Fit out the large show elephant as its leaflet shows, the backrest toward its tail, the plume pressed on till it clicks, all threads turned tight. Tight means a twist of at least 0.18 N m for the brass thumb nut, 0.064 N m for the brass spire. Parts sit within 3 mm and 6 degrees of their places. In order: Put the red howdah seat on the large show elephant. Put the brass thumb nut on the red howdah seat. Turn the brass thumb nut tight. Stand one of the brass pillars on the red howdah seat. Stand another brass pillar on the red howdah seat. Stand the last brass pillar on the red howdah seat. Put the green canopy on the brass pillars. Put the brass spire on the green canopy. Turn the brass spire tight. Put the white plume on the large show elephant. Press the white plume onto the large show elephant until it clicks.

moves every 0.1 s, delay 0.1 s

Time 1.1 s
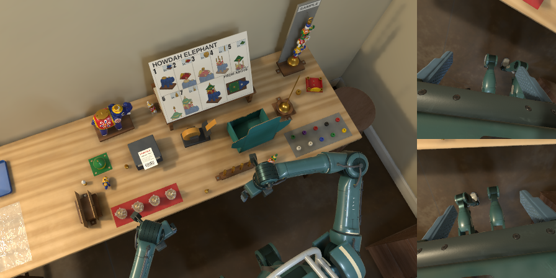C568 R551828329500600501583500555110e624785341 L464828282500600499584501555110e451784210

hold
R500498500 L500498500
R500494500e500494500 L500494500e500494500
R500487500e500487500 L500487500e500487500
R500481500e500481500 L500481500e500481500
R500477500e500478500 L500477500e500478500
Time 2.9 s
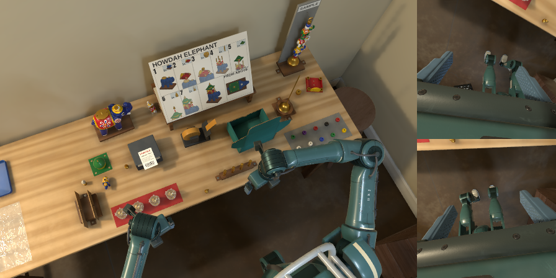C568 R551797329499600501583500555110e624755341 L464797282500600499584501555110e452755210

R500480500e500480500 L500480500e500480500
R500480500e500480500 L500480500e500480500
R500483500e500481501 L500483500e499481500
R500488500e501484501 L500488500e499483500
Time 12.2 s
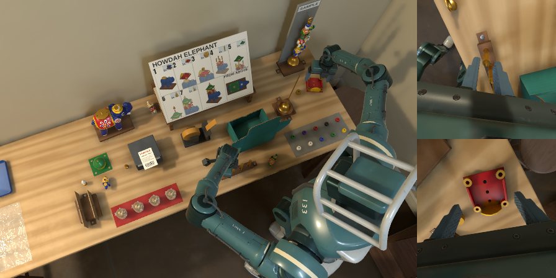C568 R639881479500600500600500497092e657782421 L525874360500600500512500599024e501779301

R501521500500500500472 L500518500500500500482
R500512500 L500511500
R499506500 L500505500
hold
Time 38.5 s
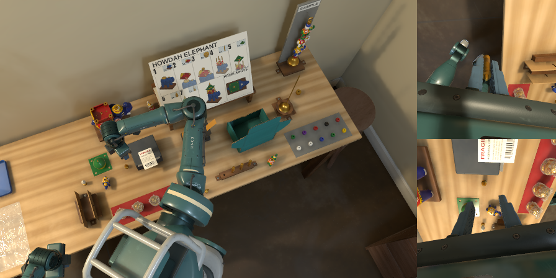C568 R420847370500600499564500423043e494786388 L377855265500600500490500600012e368770197

hold
hold
hold
R506493507500496500500
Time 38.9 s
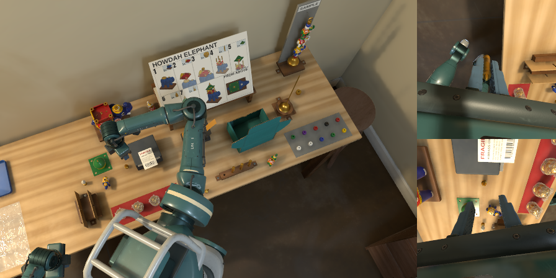C568 R420848370500600499564500423043e494787388 L377855265500600500490500599012e368770197

R513485515500493500500
R519476524500489500500
R523472528500487500500
R524469531500486500500
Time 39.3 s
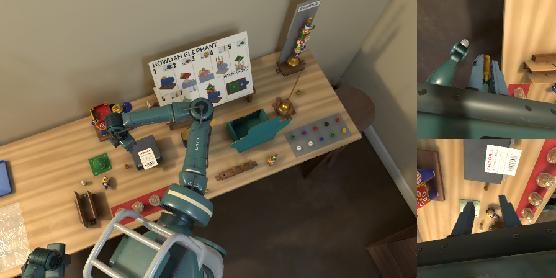C568 R426840377500600500573500432043e499787388 L377855265500600500490500599012e368770197

R524471529500487500500
R519476524500489500500
R514483517500492500500
R507491509
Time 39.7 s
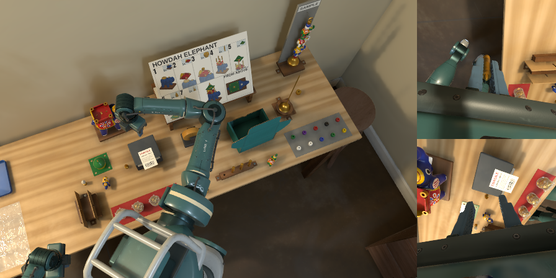C568 R435829388499600499584500445043e509788386 L377855265500600500490500599012e368770197

hold
R500500500
hold
hold
R500500500500499500500
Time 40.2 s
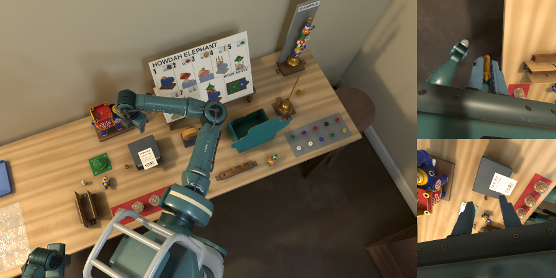C568 R436828390500600499585500447043e510788386 L377855265500600500490500599012e368770197

B499498497
B494492488
L501500500 B488483476
B482476465
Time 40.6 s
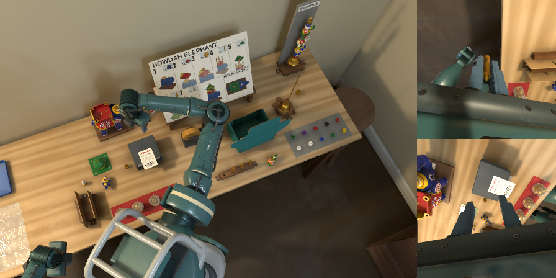C568 R440828392500600500584500446043e513788386 L379856268500600500492500600012e369770199

B479471458
B477470456
B479472459
B482477466
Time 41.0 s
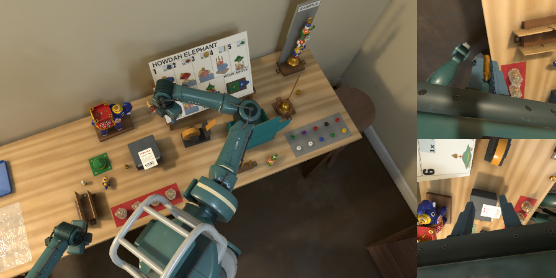C568 R471828402500600499577500436043e540788388 L395855287500600500504500600012e376770218

B488484477
B495493488
B498495493
B496490487
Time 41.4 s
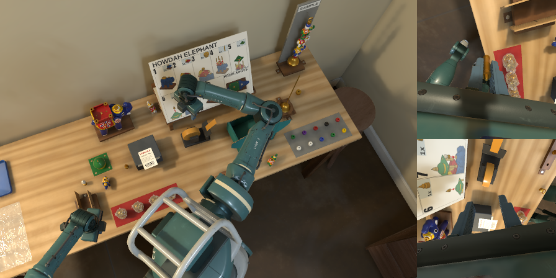C568 R486828406499600499573500432043e558788387 L404855295500600500510500600012e381770230

B491481477
B487474467
R502501501 B485470462
B485469460
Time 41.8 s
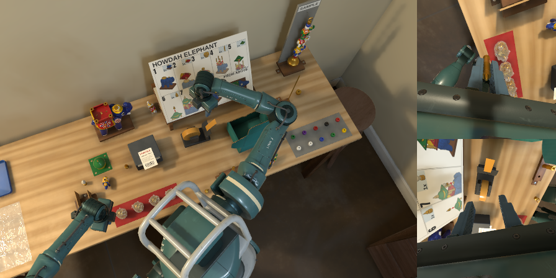C568 R504828411499600500568500426043e571788387 L414855306500600500517500599012e386770240

B486471462
B488475468
B491481476
B495489487
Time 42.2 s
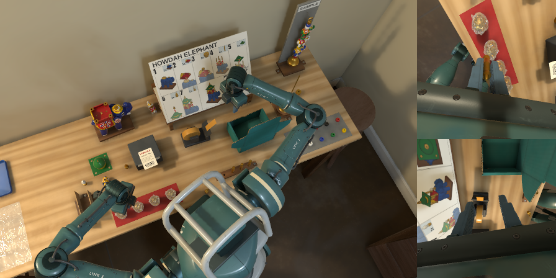C568 R531828415499600500560500420043e596788384 L431855320500600500527500596012e396770259

B498495494
B498493492
B497486483
B494477474
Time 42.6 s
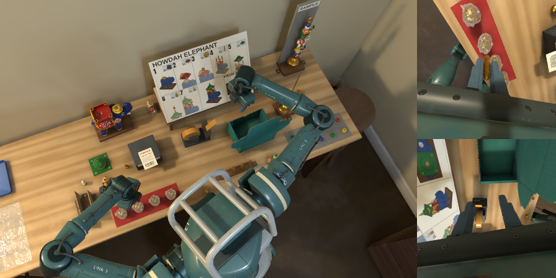C568 R538828416500600500557500418043e603788383 L435856324500600500530500595012e399770264

B492471469
B491468466
B492468465
B492470466
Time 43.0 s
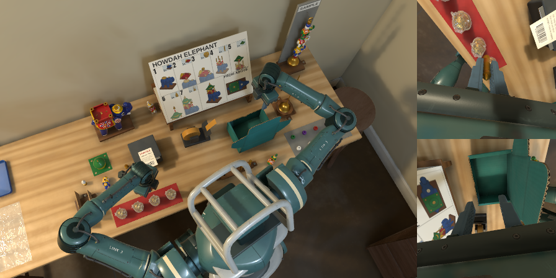C568 R562828420499600500550500413043e622788381 L451855337500600500539500592012e409770280

B493475471
B495481479
B498489488
B499495494
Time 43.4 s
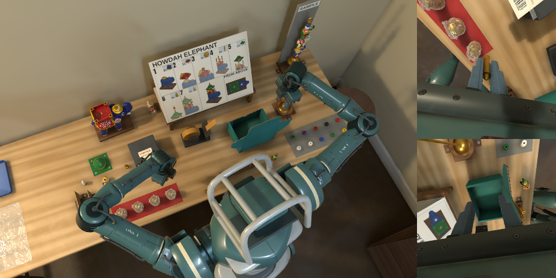C568 R583828421499600500543500410043e641788377 L465855347500600500546500589012e420770295

B500494493
B499486485
B499478476
B498471469
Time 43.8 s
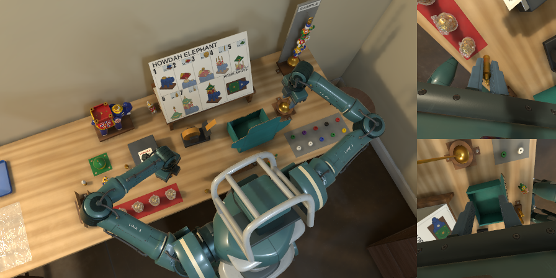C568 R587827421500600500541500409043e647788376 L469855350500600500548500588012e423770299

B498468465
B497467464
B498469465
B498473470
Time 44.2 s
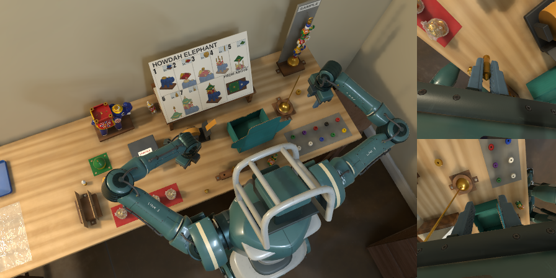C568 R615828422499600500531500405043e667788372 L490855365500600500557500582012e437770317

B499479477
B499487485
hold
hold
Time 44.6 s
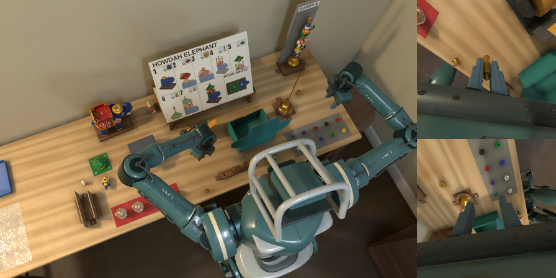C568 R631828421499600500525500403043e681788367 L502855372500600500562500579012e448770329

hold
hold
hold
hold
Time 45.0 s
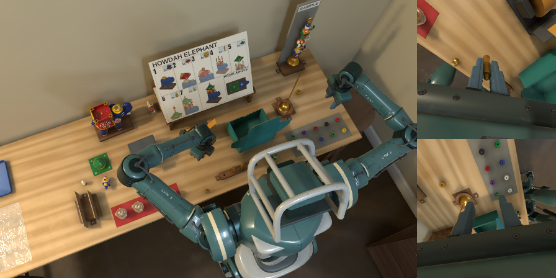C568 R630828421499600500525500403043e681788367 L501855372500600500562500579012e447770329

hold
R496500513500497500500
R492500528500494500500
R488502542500492500500
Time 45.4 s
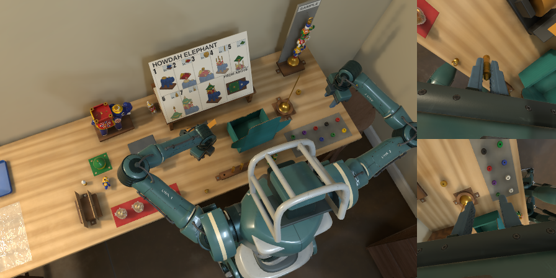C568 R629828425499600500527500404043e680788368 L501855371500600500562500579012e448770329

R486504550500491500500
R486507553500490500500
R485511553501489500500
R486519550501490500500e462497532
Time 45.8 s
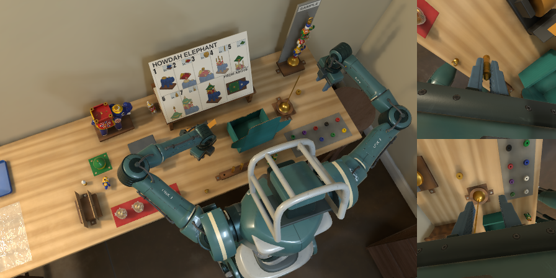C568 R624830445500600499540499408043e668784382 L501855372500600500562500579012e448770329

R487527547501491500500
R490536539501492500500
R492545531501494500500
R495552519501496500500
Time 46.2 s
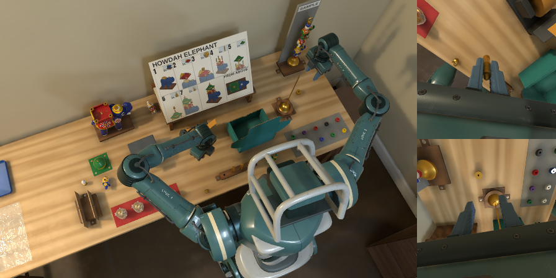C568 R619842463500600499552499414043e653786394 L501855372500600500562500579012e448771329

R498555510
R500557504
R500555502
R500544501
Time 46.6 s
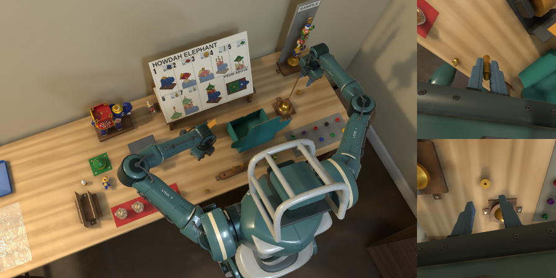C568 R618865467500600499554499416043e646795398 L501855372500600500562500579012e448771329

R500532500
R500516500
R500506500
hold
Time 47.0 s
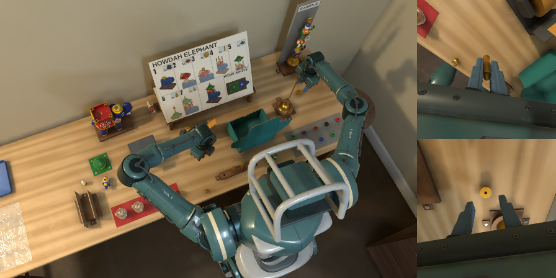C568 R618876467500600500554500416043e643801399 L501855372500600500562500579012e448771329

hold
hold
R500503500500496500500
R500507500500492500500
R500512500501489500500
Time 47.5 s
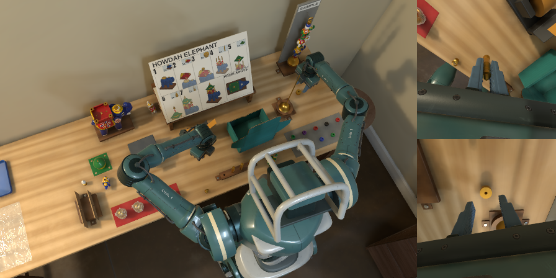C568 R618877467500600500557500418043e643802399 L501855372500600500562500579012e448771329

R501515501501487501500
R501519501500489501500
R501522501500493500500
R500521501
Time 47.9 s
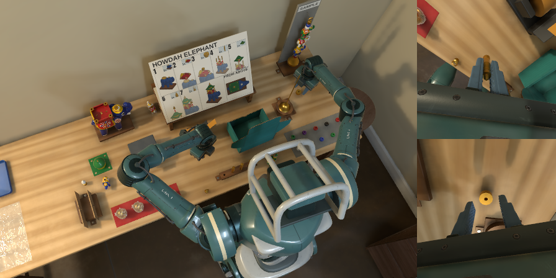C568 R618884467500600500569500428043e641805399 L501855372500600500562500579012e448771329

R500518500500499500474
R499511500
hold
R501501500
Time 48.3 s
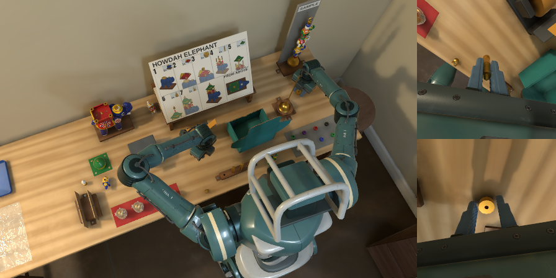C568 R618890467500600500571500429029e638809399 L501855372500600500562500579012e448771329

hold
hold
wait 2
R500487500
R500472500
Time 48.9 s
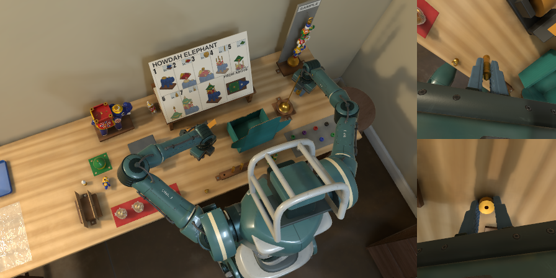C568 R618890467500600500571500429025e638809399 L501855372500600500562500579012e448771329

R500455500
R500448499
R500444500e513470497
R499444500
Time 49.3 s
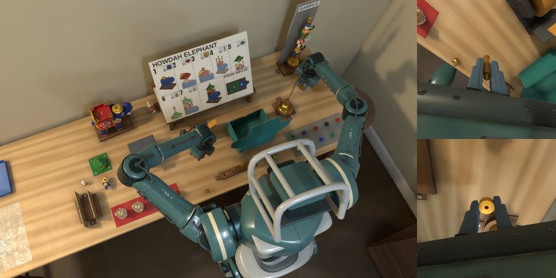C568 R618875467500600500570500429025e644801398 L501855372500600500562500579012e448771329

R498444500500499500500
R495448501500497500500
R485453503500494500500
R473458504500490500500
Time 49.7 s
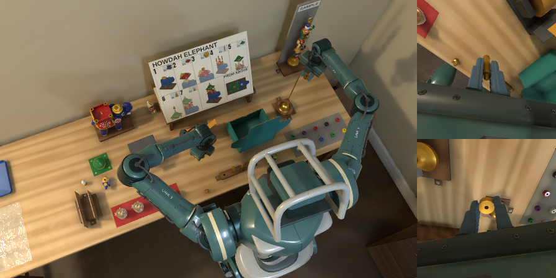C568 R617852467500600501571501430025e647790398 L501855372500600500562500579012e448770329

R464464504500485500500
R460471502500482500500
R459477497500481500500
R461481493500481500500
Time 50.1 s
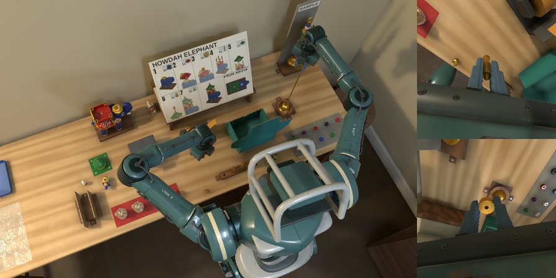C568 R604836469500600500584500445025e637784401 L501855372500600500562500579012e448770329

R464484488500481500500
R466488484500482501500
R469490478500482501500
R471492473500481500500
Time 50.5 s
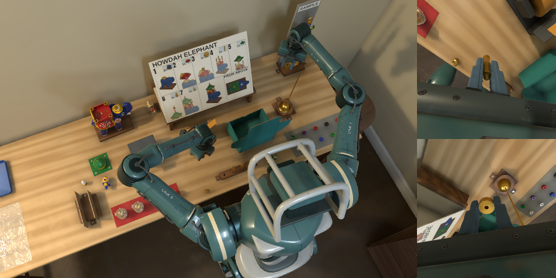C568 R588830464500600500595500469025e631781402 L501855372500600500562500579012e448770329

R474493468500481500500
R477495466500482500500e507494497
R482497468499485500500
R487499474499488500500
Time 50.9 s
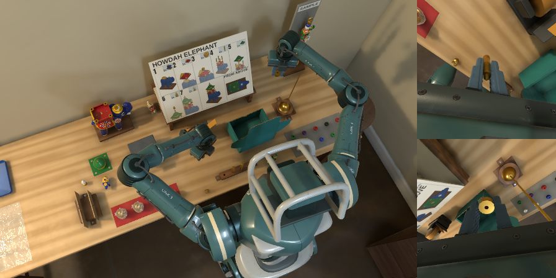C568 R578827453500600501600500493025e633779401 L501855372500600500562500579012e448770329

R493499485
R498500495500498501500
hold
hold
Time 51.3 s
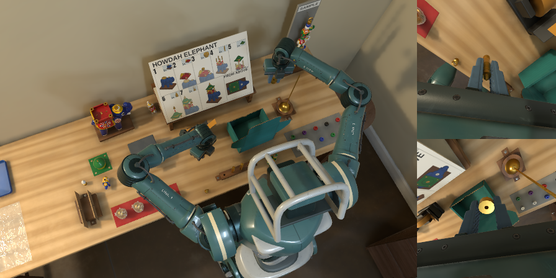C568 R573826444499600500600501507025e635779401 L501855372500600500562500579012e448771329

hold
hold
R500500500
R499500500
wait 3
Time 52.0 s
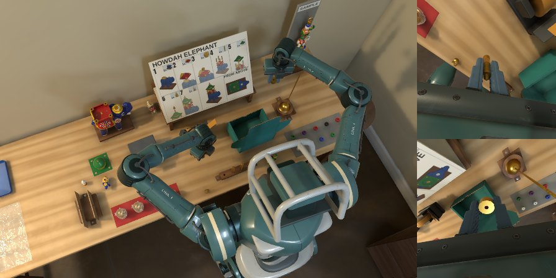C568 R573827445499600500600501507025e635779401 L501855372500600500562500579012e448771329

B500502501
B501507503
B501514506
B502521509
B502527511
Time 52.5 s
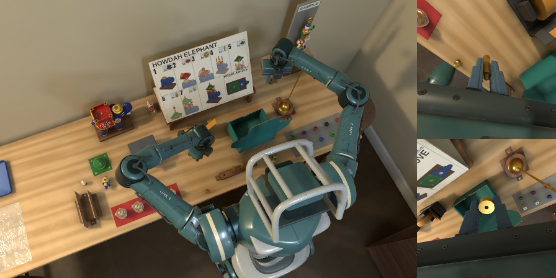C568 R570827444499600500600501508025e631779401 L498855370500600500561500579012e445771327

B502532513
B502534514
B503535514
B503533514
